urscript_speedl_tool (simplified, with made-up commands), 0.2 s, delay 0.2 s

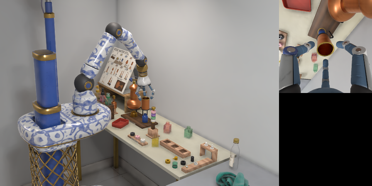R 51 801 2288, 12 99 9, 80 -15 58, 67, tips 0 -41 146, 36 20 146, -36 21 146. Base. Camera 996, 0 32 95, 100 -1 0

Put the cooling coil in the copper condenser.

speedl(in_tool([-0.001, 0.003, -0.013, 0.00, 0.00, 0.00]), a=5)
rq_move(135)
set_thumb([0.000, 0.000, 0.000])
set_index([0.000, 0.000, 0.000])
set_middle([0.000, 0.000, 0.000])
set_base([0.000, 0.000, 0.00])
